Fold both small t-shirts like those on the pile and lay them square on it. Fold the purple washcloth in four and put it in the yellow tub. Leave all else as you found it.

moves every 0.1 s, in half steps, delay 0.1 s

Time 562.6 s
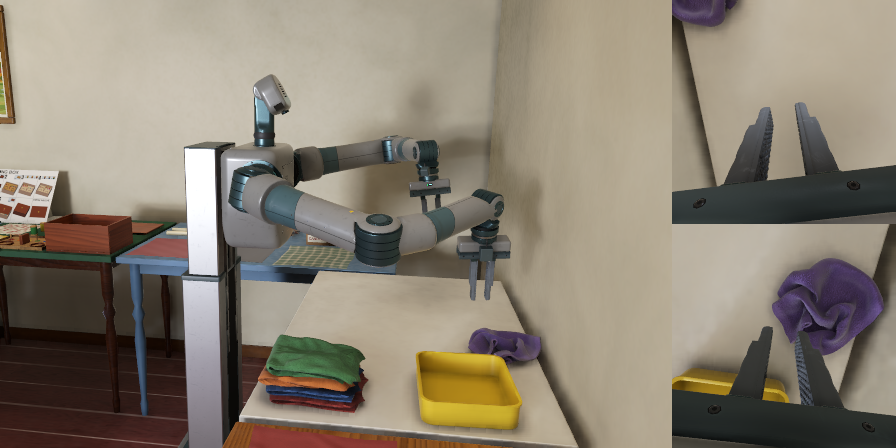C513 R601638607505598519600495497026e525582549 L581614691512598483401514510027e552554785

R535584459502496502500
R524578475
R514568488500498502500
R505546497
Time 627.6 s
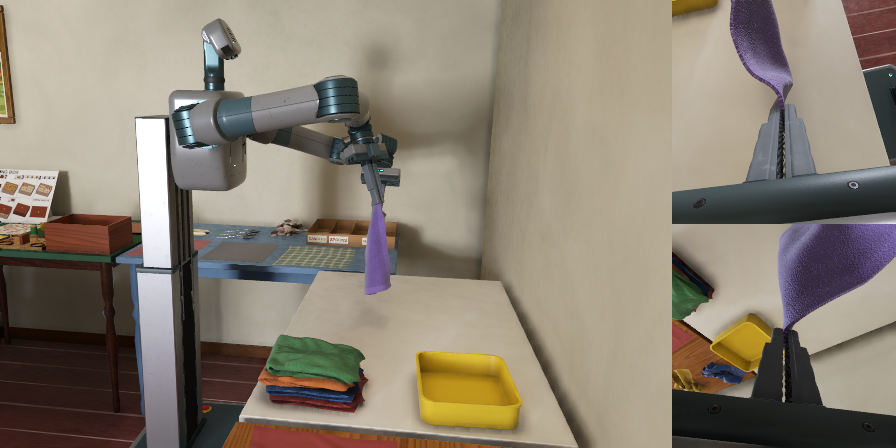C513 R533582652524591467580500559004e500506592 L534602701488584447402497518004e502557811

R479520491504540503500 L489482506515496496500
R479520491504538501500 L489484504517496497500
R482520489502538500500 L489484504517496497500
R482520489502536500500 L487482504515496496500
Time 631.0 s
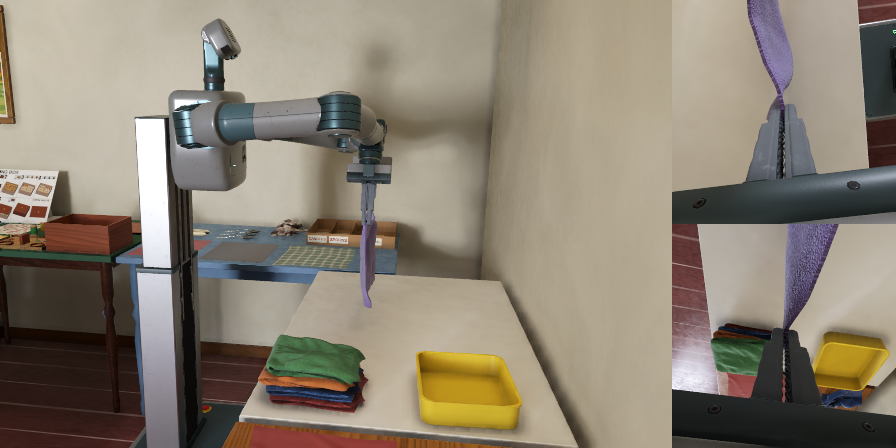C513 R524597646495592462600502491004e502516592 L529598704496596473400498509004e510546802

R507542493497500506500 L508548503503500505500
R511542494497500506500 L512548504503500505500
R515546494497500506500 L516550503503500505500
R521546495497500506500 L522550501503500505500
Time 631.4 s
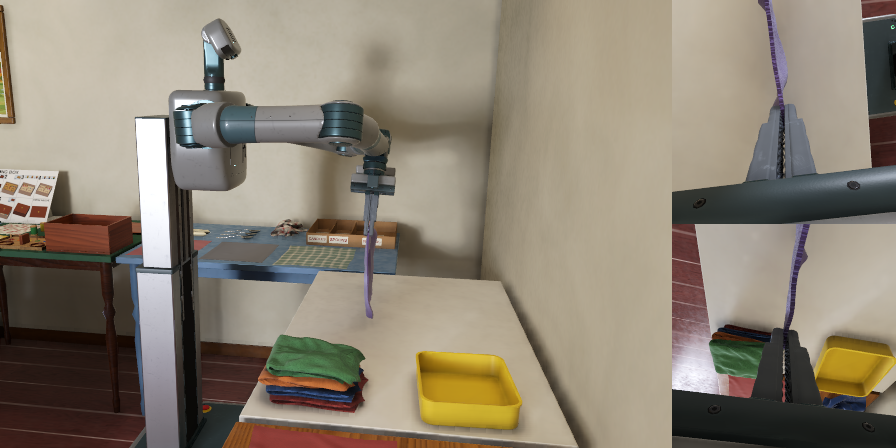C513 R526605645491591460599506491004e503521594 L531606704492597475401495509004e509549801

R527548494497500506500 L528550500503500505500
R535546493 L535550499503500505500
R539546494497500504500 L541546498503498505500
R543546495 L545546497
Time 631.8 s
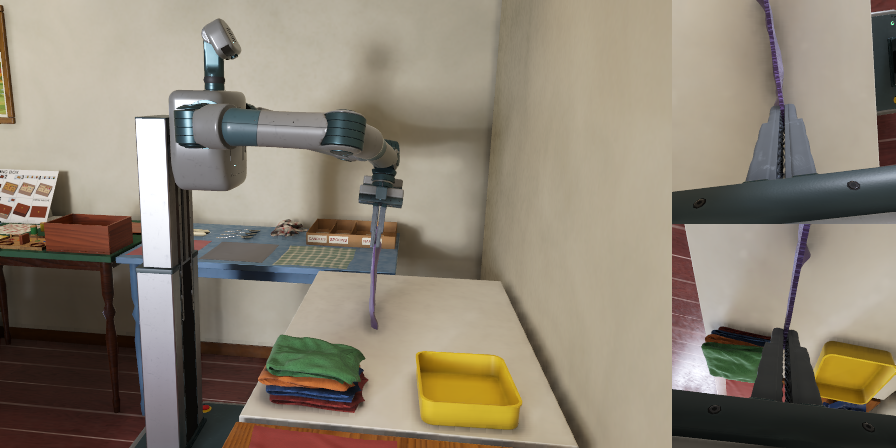C513 R531613644488590459599509491004e505527598 L537615704489597477401491510004e510553798

R548546493498498502500 L547544495502500502500
R552544494 L552544494
R554544494498498500500 L554542494
R552542494 L552542494501500496500
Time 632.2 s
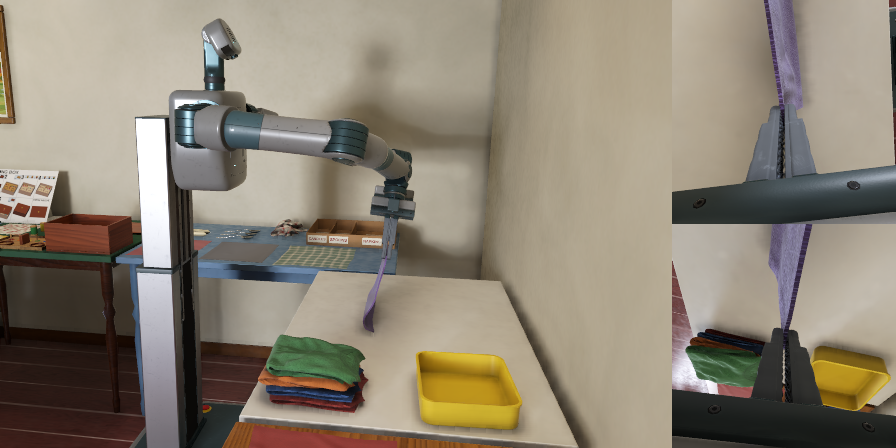C513 R540621643487590458599510491004e506532603 L546623704487597478401489510004e511557793

R551542496498500498500 L551542496
R549540496499500494500 L547540495501500494500
R545540497 L547538495501498494500
R543538495499500492500 L543536495499498492500
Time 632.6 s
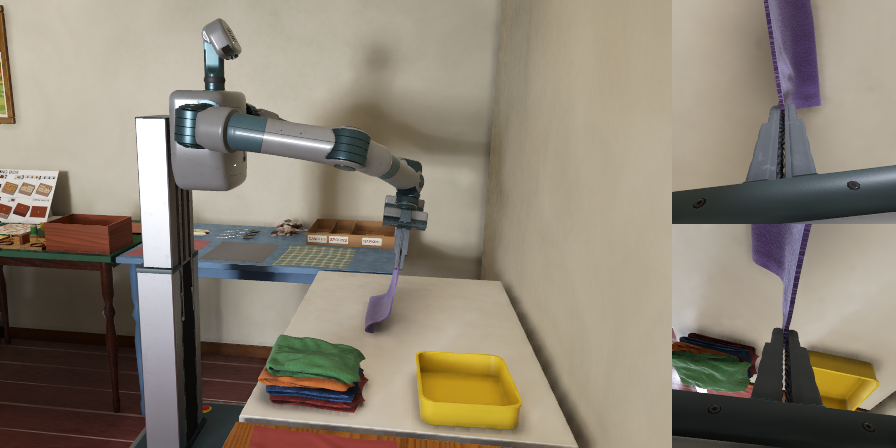C513 R549629643487589457599510490004e508537609 L555631703488597478401490509004e512560787

R541536494499500492500 L543536495499498492500
R539536494499500492500 L539534496499500492500e504510472
R539532494499498492500 L537534496499500492500e507508469
R535532497499498492500 L535530497499500492500
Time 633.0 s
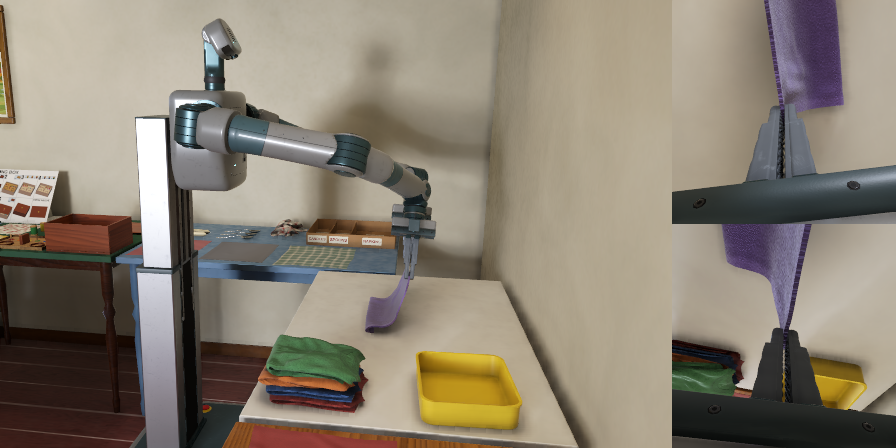C513 R556635642490590457599506490004e508542613 L562637702492597478401494509004e513562783

R531528497499498492500 L533528497499500492500
R529526497499500492500 L529526497499500492500
R525520496499500492500 L525522498
R517514497 L516514499
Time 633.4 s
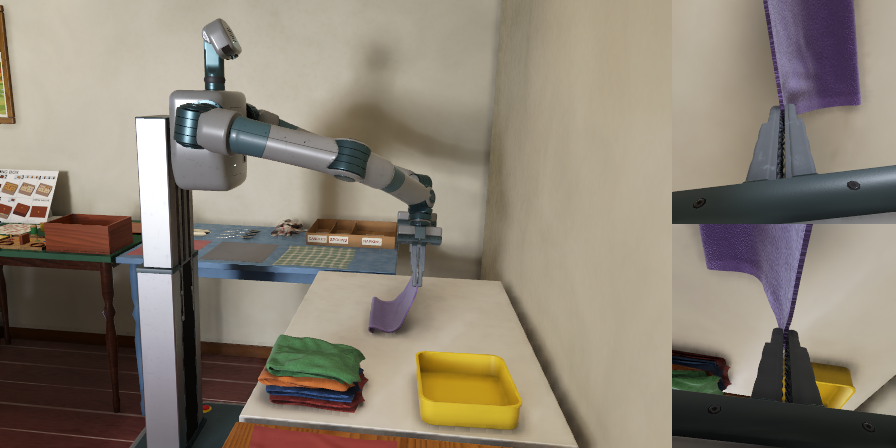C513 R563641641495590456600502491004e508546617 L568643702496597477400499509004e513564779

L506506499501500496500
hold
R496498499
hold
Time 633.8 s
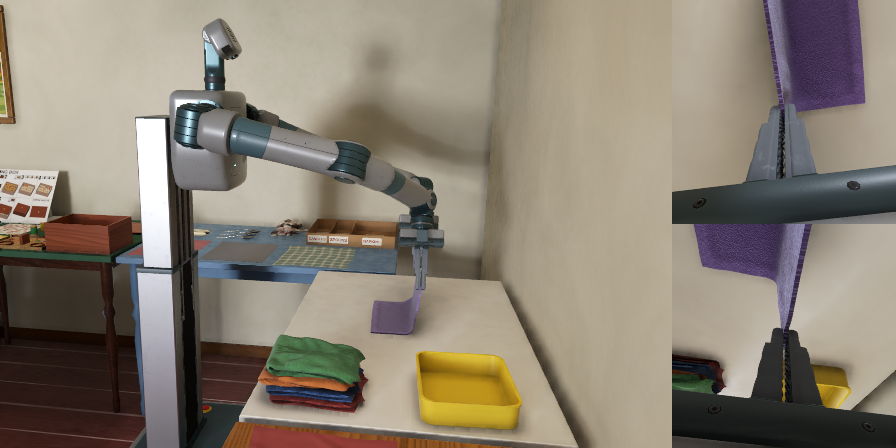C513 R565642641496590456600500491004e508547619 L570645701498597478400500509004e513565778

L498496500
hold
hold
hold
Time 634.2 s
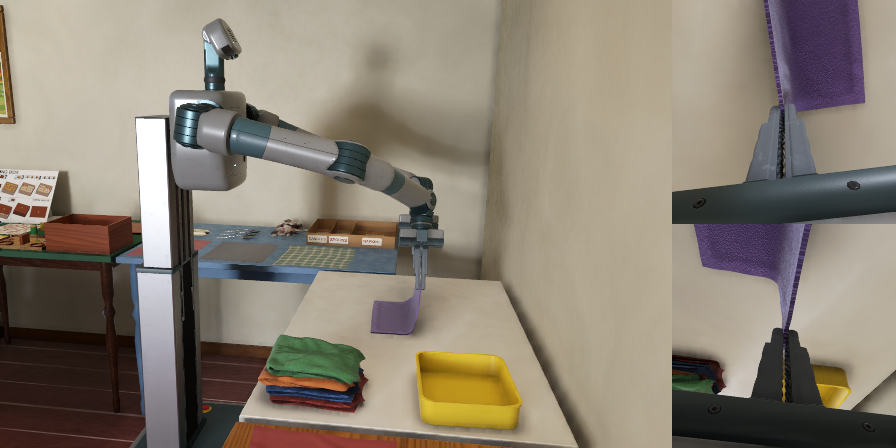C513 R565642641496590456600500491004e508547619 L570645701498597478400500509004e513565778

hold
hold
hold
hold
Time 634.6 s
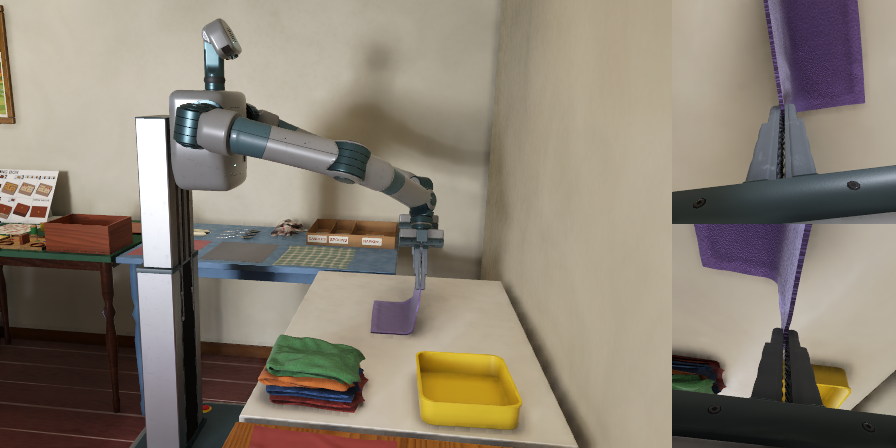C513 R565642641496590456600500491004e508547619 L570645701498597478400500509004e513564778

R490504500499500494500 L490504500501500494500
R482510501500500488500 L482510501500500488500
R473516502499500484500 L473516502499500484500
R469518501499500482500 L469516503499500482500
R465522503499500480500 L465518503499500480500
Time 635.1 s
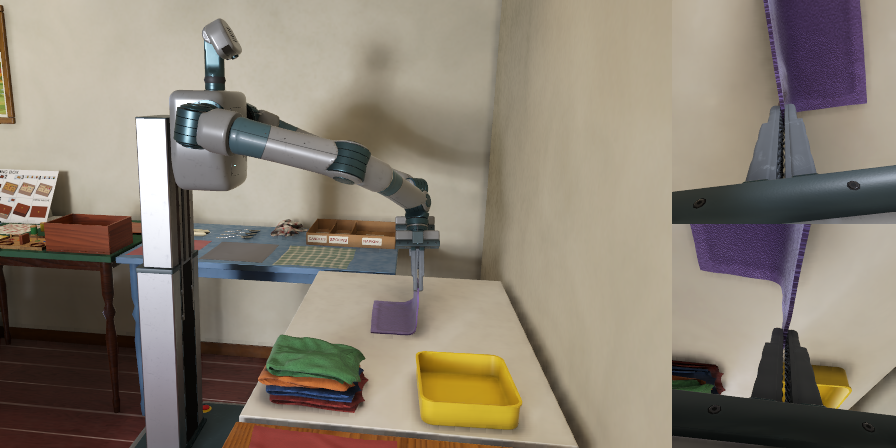C513 R563644641501590456599494491004e508547615 L568646702504597478401506509004e512566782

R463524502500500478500e494504475 L465520505500500478500
R463528504500500476500 L463524502500500476500
R463528504498500475500 L463526504500500476500
R461530504498500475500 L461528504500500474500
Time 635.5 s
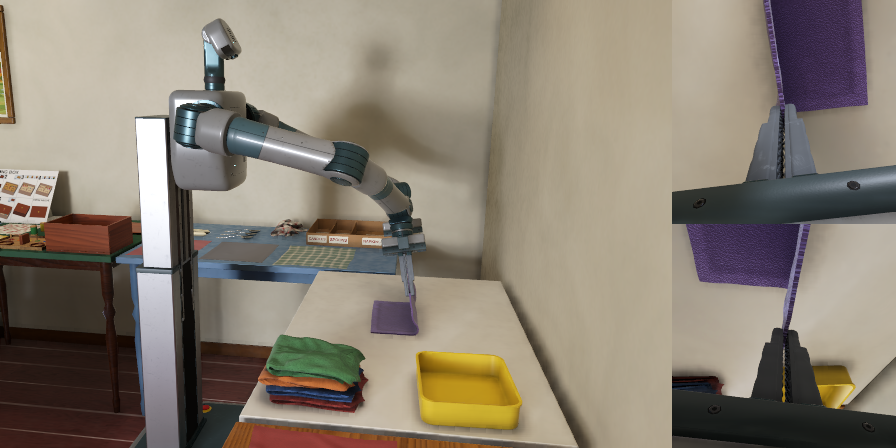C513 R557648642513588455598481491004e506547610 L563650702516596477402518509004e508569789

R461530504498500475500 L461528504498498473500
R461532502500500474500 L461528502498498473500
R461534502500500474500 L461532502498500473500
R461536502500500476500 L461532502500500474500
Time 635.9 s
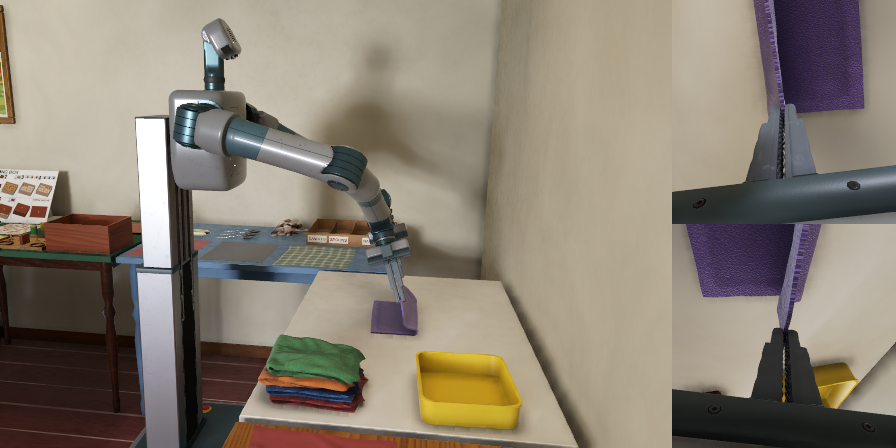C513 R551654643526585454594466492004e505550608 L556655703531592477406534508004e502575795

R463536502500500476500 L463534502500500474500
R465536503500500476500 L465534503500500476500
R465538503500498476500 L467534503498500477500
R467536503500498478500 L467532501498500477500e465542507
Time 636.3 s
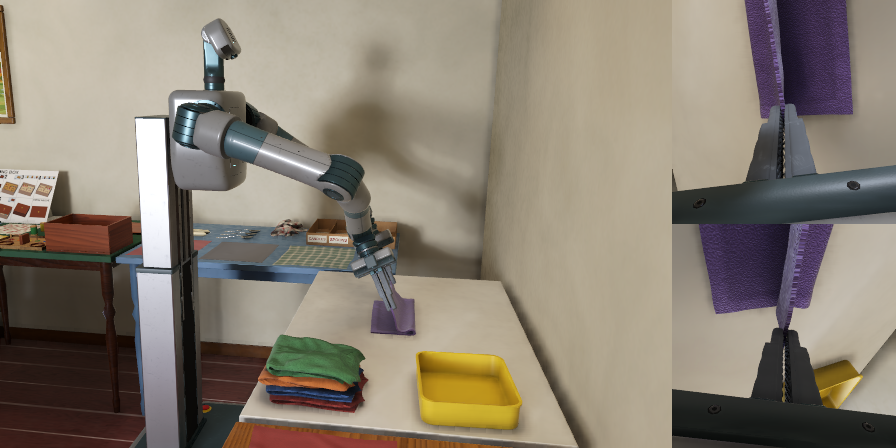C513 R545660643539580454588453492004e503557607 L550661704544587477412547508004e496583798

R469536501499498480500 L469532501500498478500
R473532502499500482500 L471532502499498480500
R476530500499500482500 L475530502501498482500
R478528500499500482500 L479528503501500482500
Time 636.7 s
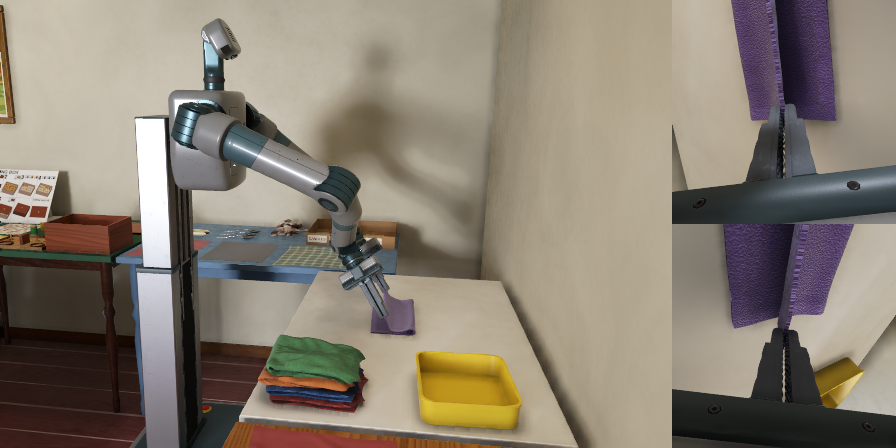C513 R540667644549574454581442493004e501565608 L545667704555580477419558507004e489590799

R480524501501500484500 L482524501501500484500
R486516502500500490500 L486516500
hold
hold
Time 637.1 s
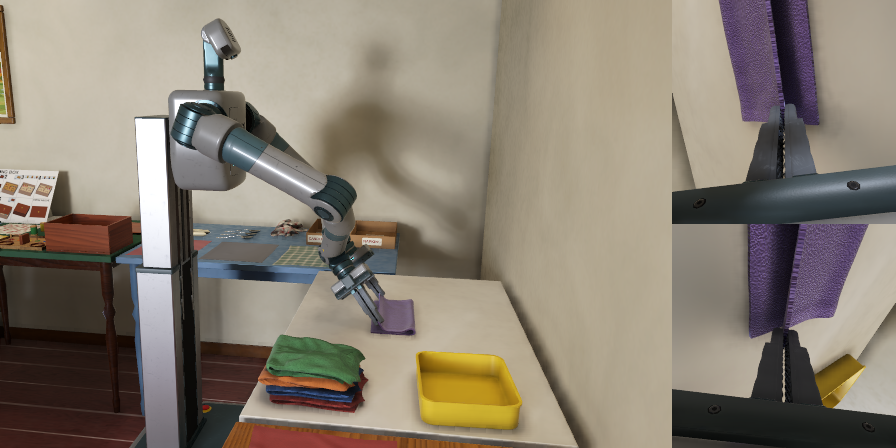C513 R536671644556569454575435493004e499571610 L542672704562575477425565507004e484596800

hold
hold
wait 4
R492502499 L496500499
R484504499500500500506 L494502499500500500510
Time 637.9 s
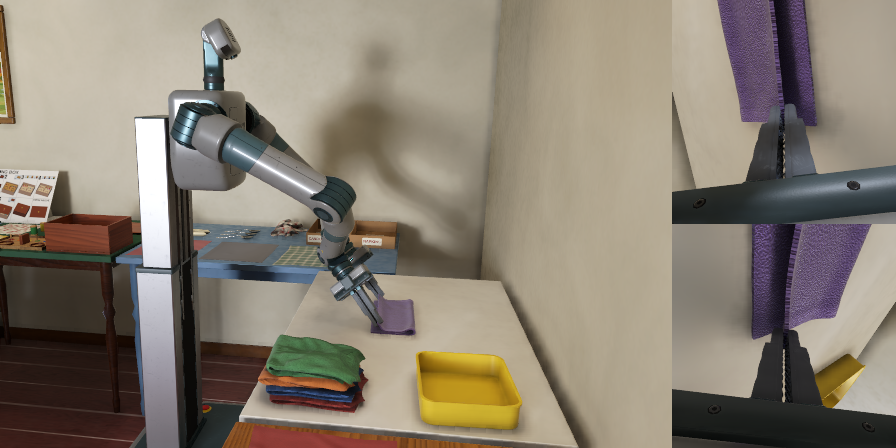C513 R536672644556569454575434493004e499571610 L542672704563574477425565507004e484596799

L492502499500500500506
R488500500500500500508 L494500499500500500515
R494496499 L494498499
R496496499
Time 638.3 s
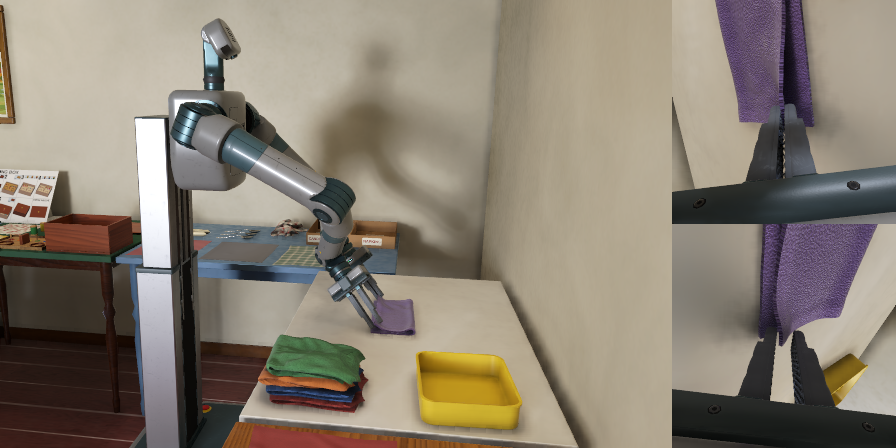C513 R534672644556569454575434493018e498572610 L541672704562575477425565507004e483597799

hold
R496496499 L496496499
R488492500502498500500 L488494502
R477488502504498503503 L475490504500500502500
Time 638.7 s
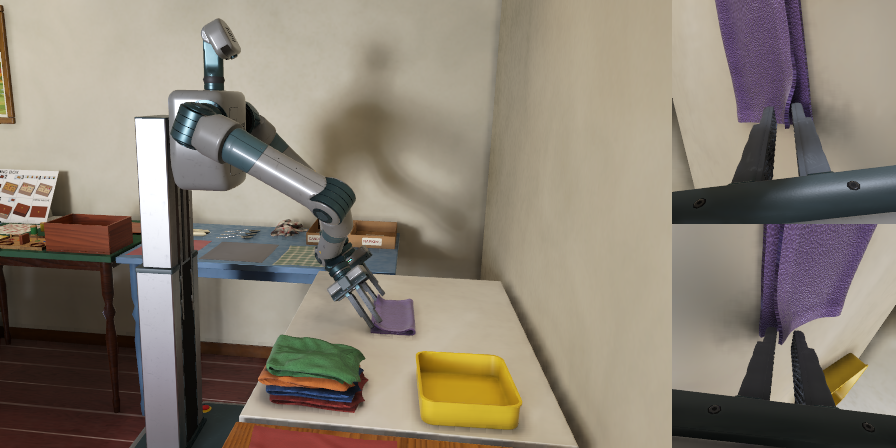C513 R534672644556569454575434493018e498572610 L541672704562575477425565507019e483597800

R469486503503498505500 L467488507
R465486503503498507500 L463486506499500504500
R465488503503498507500 L462486508
R467488501503498505500 L465488507501500504500
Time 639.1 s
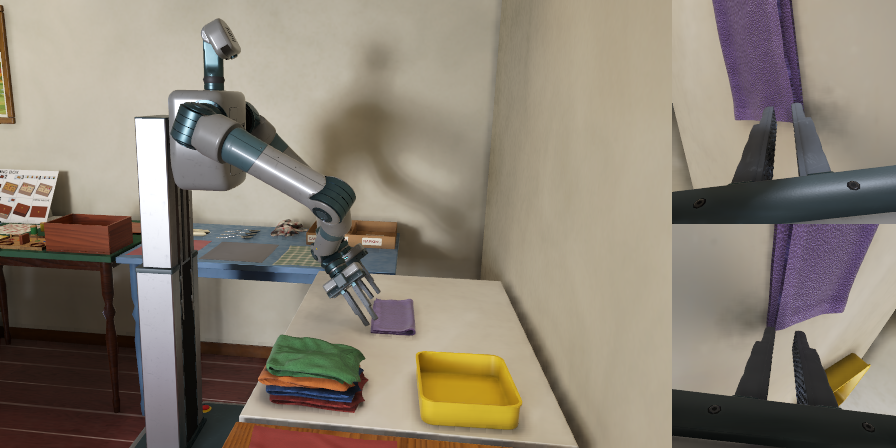C513 R530670645555571456577436493021e498571608 L536671705561575477424564507019e482597802

R478490500 L475492504
R486494500
hold
hold
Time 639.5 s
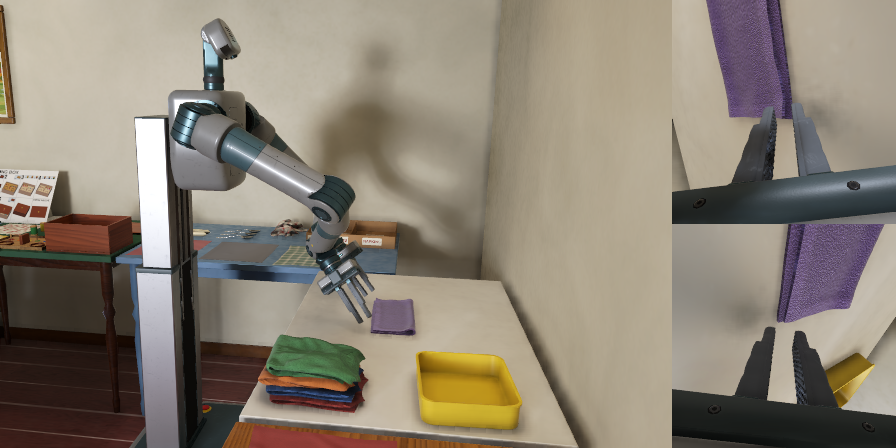C513 R526669645554573457578438493021e498570606 L532669706560577477423563507019e481597803

hold
R498490500504506501500e504490499 L494486513500500502503
R498482502508512501500 L488476526499500504500
R501474504512518502500 L485464542499500506500
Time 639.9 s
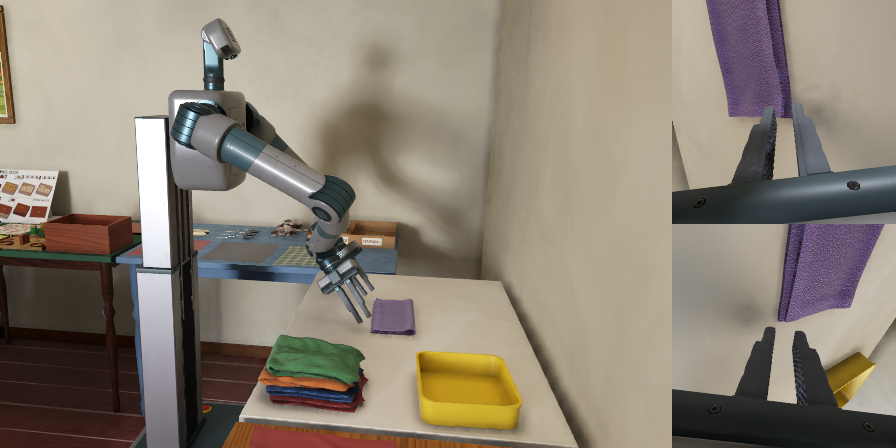C513 R525668645553573457578438491021e498570606 L531669707560577477422562507019e481597804

R503472507514522500503 L484462550501500506500e502458549
R509470509514526500500 L484460560501500508500
R510472514516528501500 L484460564501500508500
R513472518518530501500 L484458572500500510500
